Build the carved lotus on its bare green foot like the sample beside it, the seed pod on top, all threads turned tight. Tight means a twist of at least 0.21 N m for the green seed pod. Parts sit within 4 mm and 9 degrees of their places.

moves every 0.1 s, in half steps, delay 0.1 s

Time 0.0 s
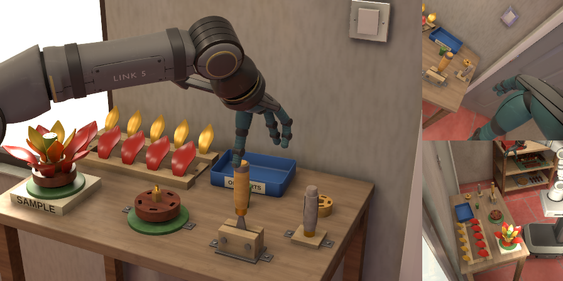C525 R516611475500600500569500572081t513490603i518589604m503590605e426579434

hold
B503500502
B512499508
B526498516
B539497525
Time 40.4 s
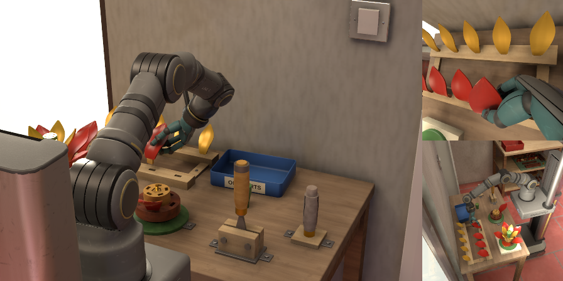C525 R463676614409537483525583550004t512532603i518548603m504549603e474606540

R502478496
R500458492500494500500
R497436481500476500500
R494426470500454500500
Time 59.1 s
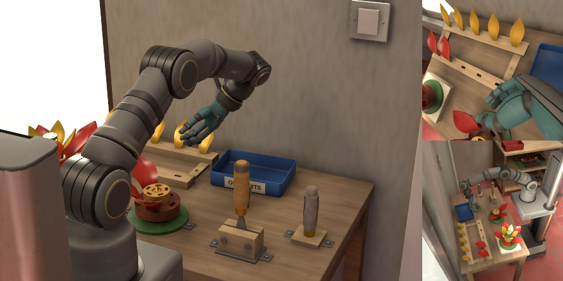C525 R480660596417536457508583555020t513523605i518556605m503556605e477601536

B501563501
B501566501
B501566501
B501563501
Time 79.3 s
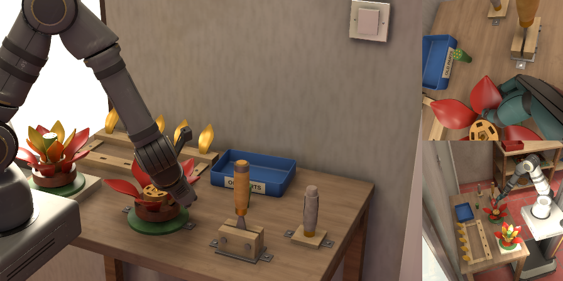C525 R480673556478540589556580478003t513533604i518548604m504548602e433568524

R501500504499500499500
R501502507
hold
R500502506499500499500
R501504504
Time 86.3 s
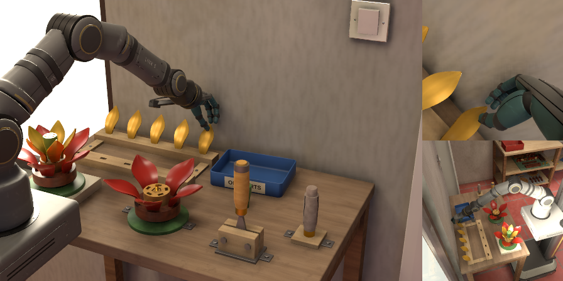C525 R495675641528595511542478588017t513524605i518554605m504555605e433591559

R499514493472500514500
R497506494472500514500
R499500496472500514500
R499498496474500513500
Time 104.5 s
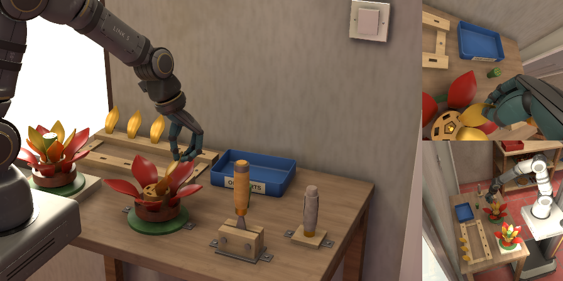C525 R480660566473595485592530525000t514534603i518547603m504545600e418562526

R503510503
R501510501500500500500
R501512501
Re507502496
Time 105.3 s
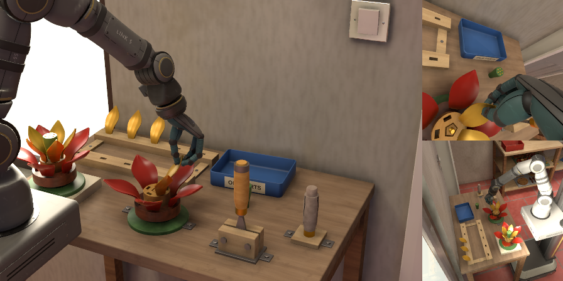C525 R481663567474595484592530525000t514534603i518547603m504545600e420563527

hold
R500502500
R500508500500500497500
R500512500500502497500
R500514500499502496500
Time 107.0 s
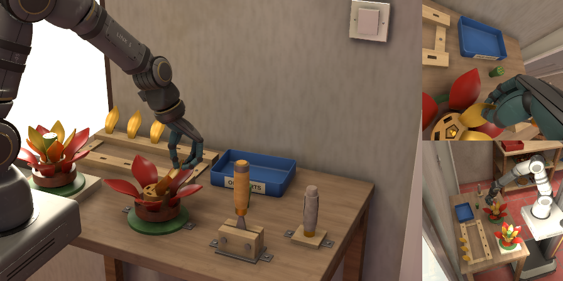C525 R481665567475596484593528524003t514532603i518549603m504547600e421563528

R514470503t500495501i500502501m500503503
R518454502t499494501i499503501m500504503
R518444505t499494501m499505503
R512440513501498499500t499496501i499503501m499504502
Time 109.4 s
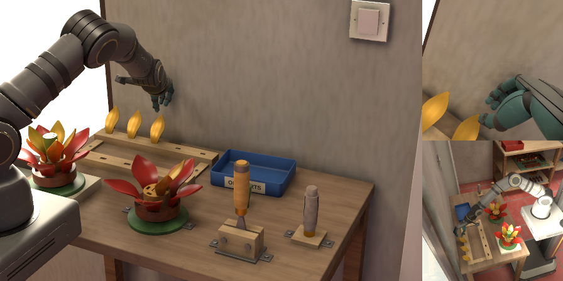C525 R463668655488594533542475587018t513524605i518554605m503554605e442591551

R501548499487500507500
R499536496478500509500
R497524494475500512500
R497512494473500512500
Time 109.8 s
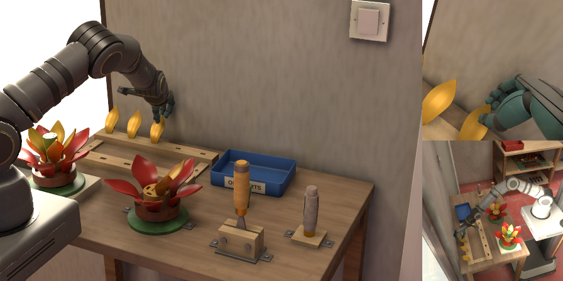C525 R463676656486595528542480588018t513524605i518554605m503554605e443597553

R497504494472500514500
R499498496472500514500e504526510
R499496496474500513500
hold
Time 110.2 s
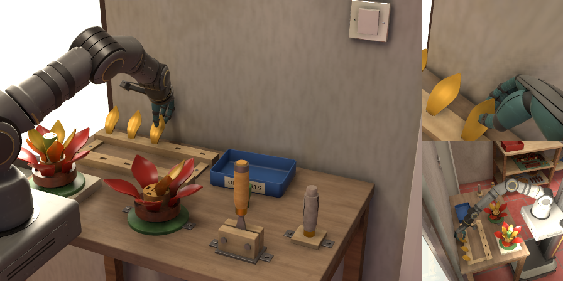C525 R462678655479597514543496590018t513524605i518554605m503554605e444600555

hold
hold
hold
hold
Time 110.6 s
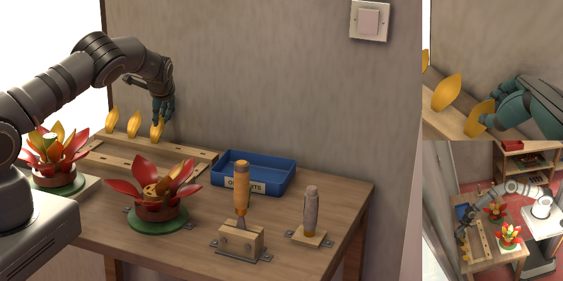C525 R462678654476597506543505590018t513524605i518554605m503554605e444602556

Rt500504500i500498500m500497500
Rt501508499i501495499m500495498
Ri500495499
Rt501508498i500495499m500495498
Rt501508498i500495498m500495498
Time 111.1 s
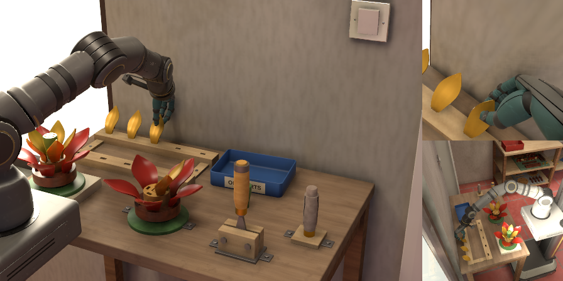C525 R462678654476597506543505590008t513530604i518551605m503550603e444602556

Rt501507498i500495498m501495497
Rt501507498i500495498m501495497
Rt500508497i499495498m501495497
hold
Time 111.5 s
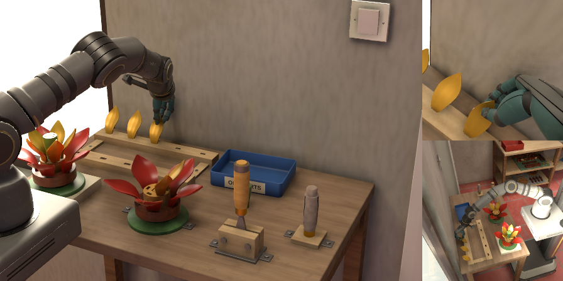C525 R462678654476597506543505590001t514534603i518548604m504546601e444602556

hold
R499486499494500503500
R500472497491500505500
R497462494487500507500
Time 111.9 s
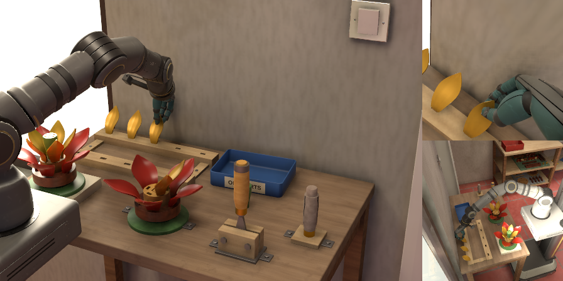C525 R462677654476597506543506590000t514534603i518548604m504545601e444602556

R496460493487500507500
R496470493
R499482496
hold
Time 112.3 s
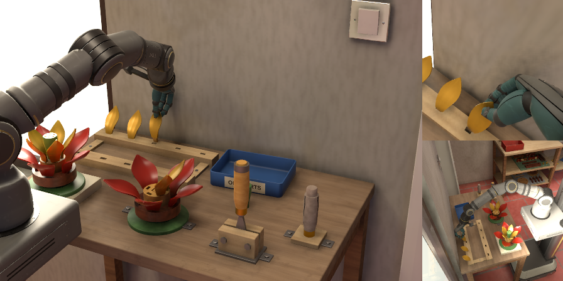C525 R461672653472596500543513589000t514534603i518547603m504544600e443601557

hold
hold
hold
R500482494499498501500
R502462485497492503500
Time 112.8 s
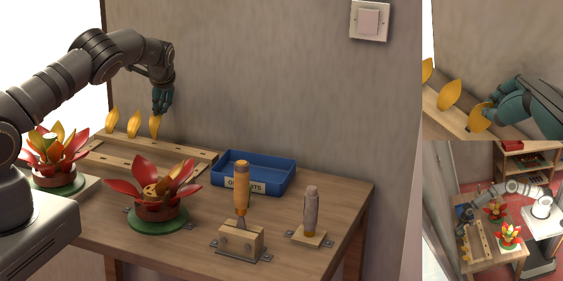C525 R461671653472596499543514589000t514534603i518547603m504544600e443601557

R506438459495480507500
R510426431494470511500
R516426396491460514500
R517436368489454515500
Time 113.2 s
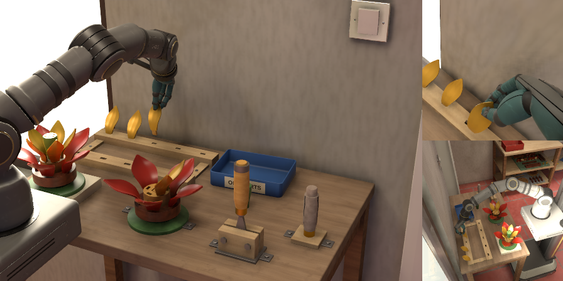C525 R462664648470595495536516592000t514534603i518547603m504544600e444598553

R518448348489454515500e543462396
R520460338488456514500e537466390
R519470334490462512500
R519478331490468509500
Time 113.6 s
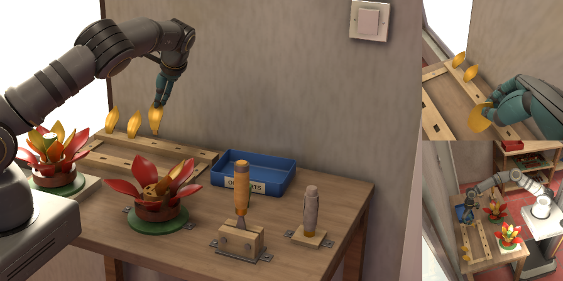C525 R464655626466592482513523597000t514534603i518547603m504544600e451591538

R519484331493478507500
R519490331
R517500335
R517508346
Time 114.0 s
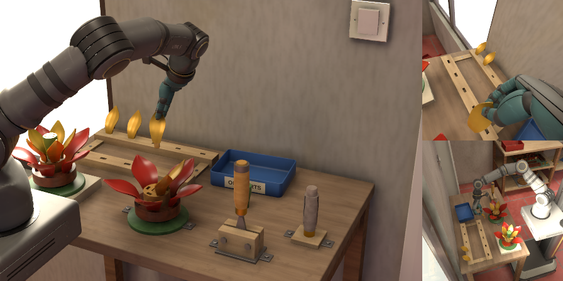C525 R467652601466590474498527596000t514534603i518547603m504544601e452585520

R513522377e484484414
R508534411
R505542449
R502544476
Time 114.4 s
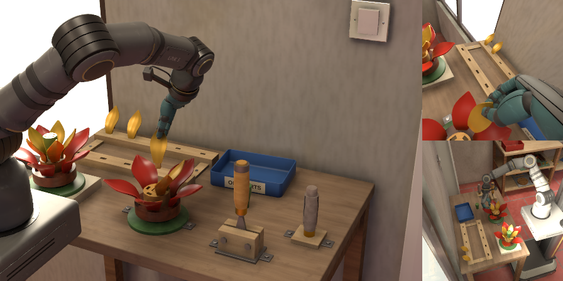C525 R470654580466590474497527596000t514534603i518547603m504544601e449581505

R500532492
hold
R500508500
hold
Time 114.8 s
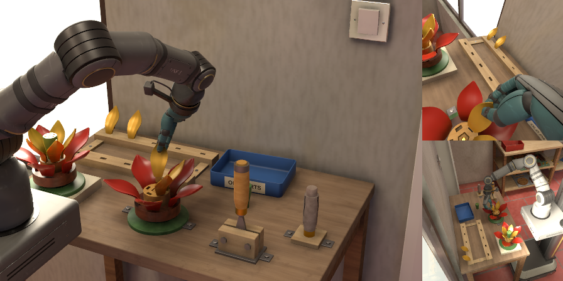C525 R470660577465590473497528596000t514534603i518547603m504544601e450582503

hold
hold
R500502503499498501500
R501504504496496501500
R501506504
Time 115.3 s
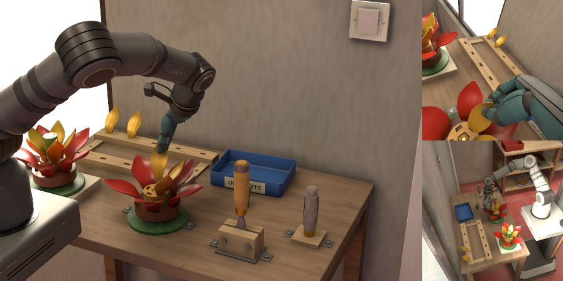C525 R470660577465590473497528596000t514534603i518547603m504544601e450583503

R501508504
R501510501
R500512500
R500510500
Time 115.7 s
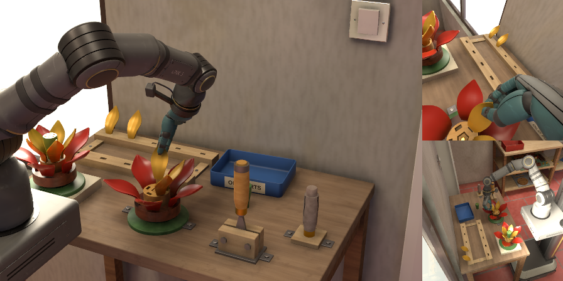C525 R470662577465589471495529595000t514534603i518547603m504544601e451583505

hold
hold
hold
hold
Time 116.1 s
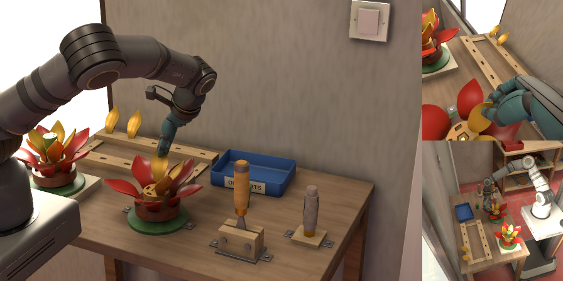C525 R470663577465589471495529595000t514534603i518547603m504544601e451584505

R500502500
R500506500
R500512500501500501500
R500514500
R500514500
hold
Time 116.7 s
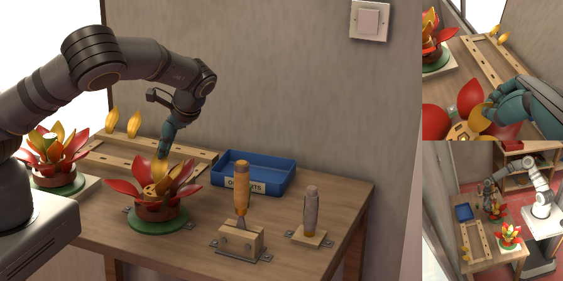C525 R470664577465589471495529596000t514534603i518547603m504544601e452585505

hold
hold
hold
Rt500504498i500498499m500498499
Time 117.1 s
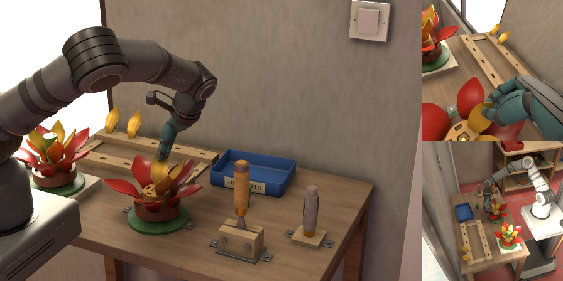C525 R470665577465589471495529596000t514534603i518547603m504544601e452585505

R500498503t500501500i500499500m500499500
Rt500499500i500501500m500501500
Rt500498500i500502500m500502500
R501498501t500498500i500502500m500503500
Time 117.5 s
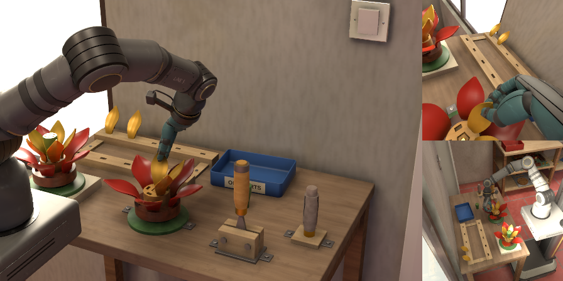C525 R470665577465589471495529596001t515533603i518548604m504545601e452585505

R501494501t500498500i500502500
R501482507t500497500i500502500m500502501
R502468514t499495501i500502501m500504503
R502452520t499494501i500503501m499505503
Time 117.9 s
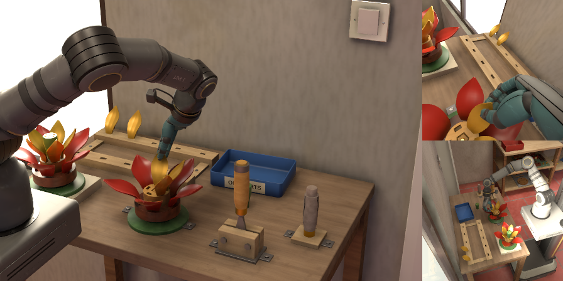C525 R470664578465589471495529596006t514530603i518551604m504548601e452585505

R502442520503502500500t499495501m499505503
R498438524507508499500i500502501m499504502
R494442532516514496500t499498500
R482452563530528491500
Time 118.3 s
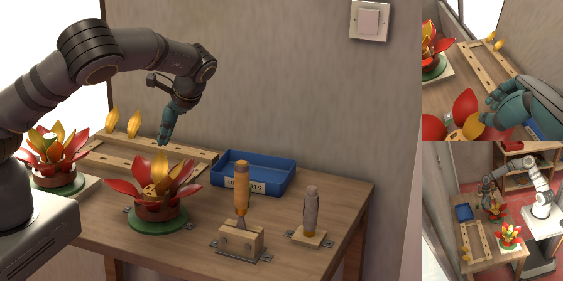C525 R470656581465590474497527596016t513525604i518554605m503553605e450582506

R470466598544540486500
R459480630552548480500
R451490651553550478500
R446500663549548477500
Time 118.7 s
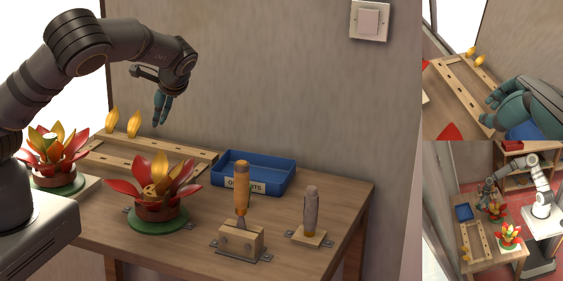C525 R466651596469595500518505598017t513524604i518554605m503554605e446578504

R446506669544542476500
R444512670535536479500
R444514673529528481500
R446518675520520487500
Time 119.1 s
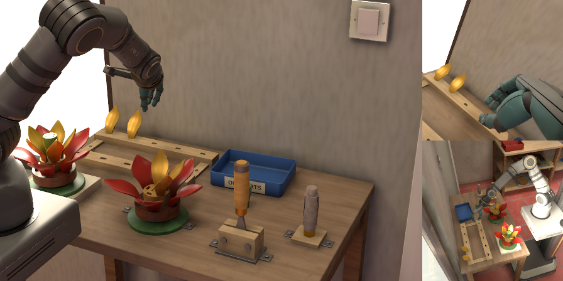C525 R458652623483595526538482591017t513524604i518554605m503554605e442573518

R448524675
R451538669
R455552658
R463568626502500496500
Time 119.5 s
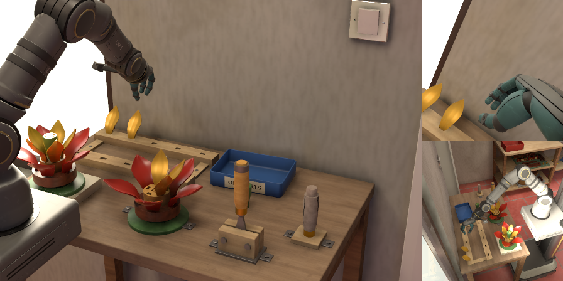C525 R451656649488594533543475587017t513524604i518554605m503554605e434576543

R475576591
R488576555
R497572530
R501564513496500501500
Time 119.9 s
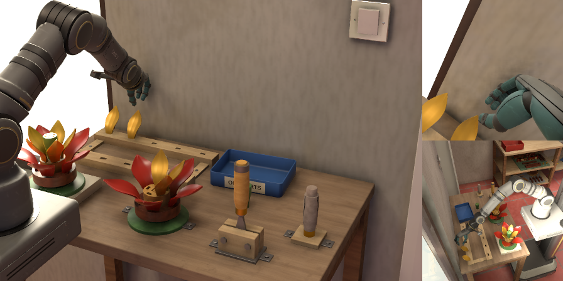C525 R447667663489594533543474587017t513524604i518554605m503554605e429587559

R499558501488500505500
R499544496481500509500
R499528493475500512500
R499514493472500514500
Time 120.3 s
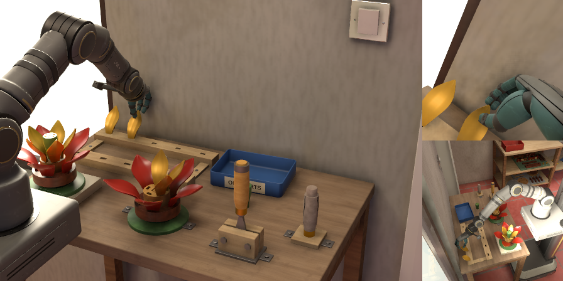C525 R447676664487595528543480588017t513524604i518554605m503554605e429593563

R499504493470500514500
R499500496470500514500
R497496497474500513500
R499496499481500509500
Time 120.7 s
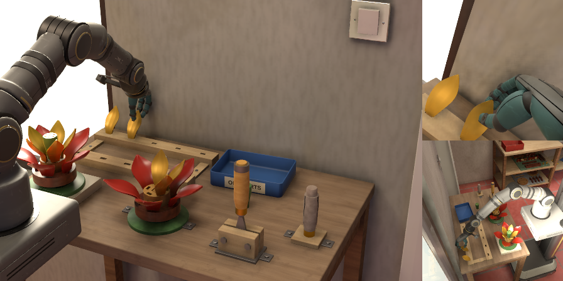C525 R446677663479597513544498590017t513524604i518554605m503554605e426595566

hold
hold
hold
hold
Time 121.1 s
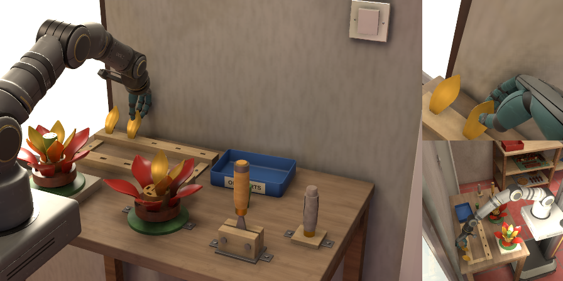C525 R446677662476597507544505590017t513524604i518554605m503554605e425597567

hold
hold
R501498499
hold
R503500497
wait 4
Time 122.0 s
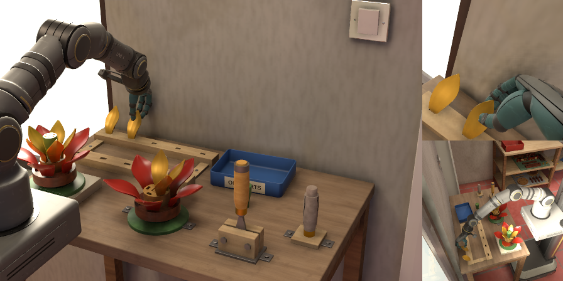C525 R446677662476597507544505590017t513524604i518554605m503554605e426597567

Rt500503501i500496499m500495498
Rt500506499i500495498
R500498500t500507499i500495499m500495498
Rt501508498i500495498m500495498
Rt501507498i500495498m500495497
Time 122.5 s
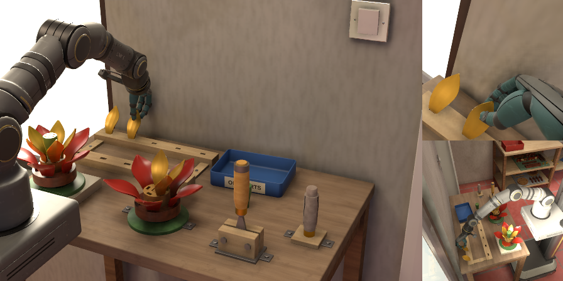C525 R446677662476597507544505590008t513529604i518550604m503550603e426597567

Rt501506499i500495498m501495498
Rt501506499i500495498m501495497
Rt500506499m501495497
Rt500507498
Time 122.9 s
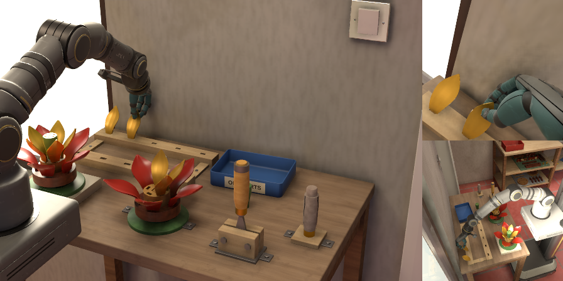C525 R446677662476597507544505590000t514533603i518547603m504545601e425597567

Ri499495498
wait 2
R501486499496500501500
R500472497491500505500
R499462493488500505500
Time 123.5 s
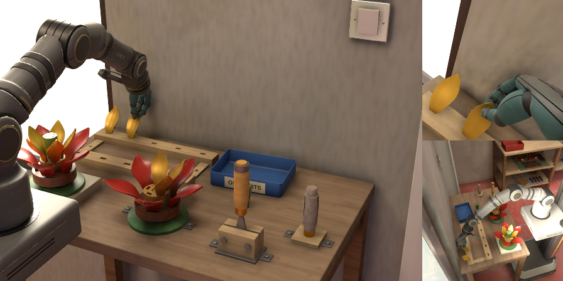C525 R446677662476597506544505590000t514533604i518546603m504544600e425597567

R496460490487500507500
R498470491
R499482496493500504500
hold
